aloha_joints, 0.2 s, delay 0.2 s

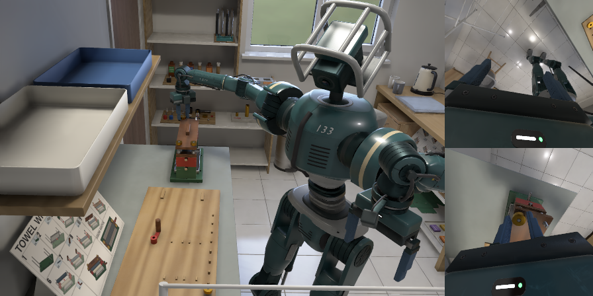R joints 111 111 -100 61 -101 95 42, 143 -767 196, 0 0 -100, -100 2 0, 32. L joints 19 104 6 121 115 -103 33, 298 388 370, 0 0 -100, 0 -100 0, 110. Torso joints 486. Base. Camera 864 690 887, -48 -74 -47, -85 53 4
[0.330, 1.818, 0.098, 2.117, 2.008, -1.805, 0.569, 1.00, 1.936, 1.937, -1.752, 1.065, -1.765, 1.650, 0.726, 0.29, 0.486, 0.000, 0.000, 0.000]

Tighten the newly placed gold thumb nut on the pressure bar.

[0.332, 1.815, 0.095, 2.118, 2.005, -1.805, 0.570, 1.00, 1.905, 1.937, -1.745, 1.067, -1.745, 1.635, -0.178, 0.29, 0.486, 0.000, 0.000, 0.000]
